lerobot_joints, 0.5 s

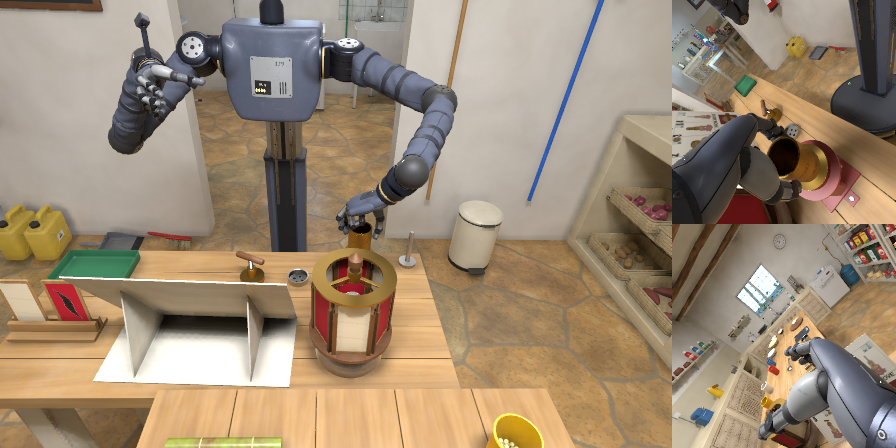R joints 35 38 -11 137 -139 64 -70, 515 -126 529, 41 91 -9, 91 -41 -2, 96, tips 15 -12 123, 21 106 124, 4 106 125, -13 107 122, -28 104 102. L joints 77 51 -88 74 121 -79 -92, 528 271 193, 0 0 -100, 32 95 0, 60, tips 14 -10 124, 23 -86 126, 6 -85 125, -10 -43 56, -22 -42 51. Torso joints 816. Camera 1346 200 787, -82 1 -57, -2 100 3
{"right_j1.pos": 34.6, "right_j2.pos": 37.7, "right_j3.pos": -10.7, "right_j4.pos": 136.6, "right_j5.pos": -139.3, "right_j6.pos": 64.3, "right_j7.pos": -69.6, "right_grip.pos": 100, "right_thumb_x.pos": 14.9, "right_thumb_y.pos": -12.0, "right_thumb_z.pos": 123.1, "right_index_x.pos": 21.1, "right_index_y.pos": 105.6, "right_index_z.pos": 124.2, "right_middle_x.pos": 3.9, "right_middle_y.pos": 106.3, "right_middle_z.pos": 125.3, "right_ring_x.pos": -12.5, "right_ring_y.pos": 106.7, "right_ring_z.pos": 121.6, "right_little_x.pos": -28.1, "right_little_y.pos": 104.3, "right_little_z.pos": 102.2, "left_j1.pos": 76.5, "left_j2.pos": 50.9, "left_j3.pos": -87.7, "left_j4.pos": 74.1, "left_j5.pos": 121.5, "left_j6.pos": -79.0, "left_j7.pos": -91.8, "left_grip.pos": 63, "left_thumb_x.pos": 13.6, "left_thumb_y.pos": -10.3, "left_thumb_z.pos": 124.1, "left_index_x.pos": 23.3, "left_index_y.pos": -85.9, "left_index_z.pos": 126.1, "left_middle_x.pos": 5.9, "left_middle_y.pos": -84.9, "left_middle_z.pos": 125.4, "left_ring_x.pos": -9.9, "left_ring_y.pos": -43.2, "left_ring_z.pos": 55.9, "left_little_x.pos": -21.8, "left_little_y.pos": -41.6, "left_little_z.pos": 51.2, "t1.pos": 816.3}

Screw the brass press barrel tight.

{"right_j1.pos": 34.5, "right_j2.pos": 37.7, "right_j3.pos": -10.8, "right_j4.pos": 136.6, "right_j5.pos": -139.5, "right_j6.pos": 64.3, "right_j7.pos": -69.6, "right_grip.pos": 100, "right_thumb_x.pos": 14.9, "right_thumb_y.pos": -12.0, "right_thumb_z.pos": 123.1, "right_index_x.pos": 21.1, "right_index_y.pos": 105.6, "right_index_z.pos": 124.2, "right_middle_x.pos": 3.9, "right_middle_y.pos": 106.3, "right_middle_z.pos": 125.3, "right_ring_x.pos": -12.6, "right_ring_y.pos": 106.7, "right_ring_z.pos": 121.6, "right_little_x.pos": -28.2, "right_little_y.pos": 104.3, "right_little_z.pos": 102.2, "left_j1.pos": 77.5, "left_j2.pos": 65.9, "left_j3.pos": -93.0, "left_j4.pos": 98.7, "left_j5.pos": 101.7, "left_j6.pos": -43.0, "left_j7.pos": -31.2, "left_grip.pos": 72, "left_thumb_x.pos": 14.9, "left_thumb_y.pos": -5.0, "left_thumb_z.pos": 124.1, "left_index_x.pos": 23.3, "left_index_y.pos": -88.9, "left_index_z.pos": 125.2, "left_middle_x.pos": 6.4, "left_middle_y.pos": -89.5, "left_middle_z.pos": 125.4, "left_ring_x.pos": -9.8, "left_ring_y.pos": -39.6, "left_ring_z.pos": 63.8, "left_little_x.pos": -21.4, "left_little_y.pos": -40.1, "left_little_z.pos": 57.3, "t1.pos": 816.7}
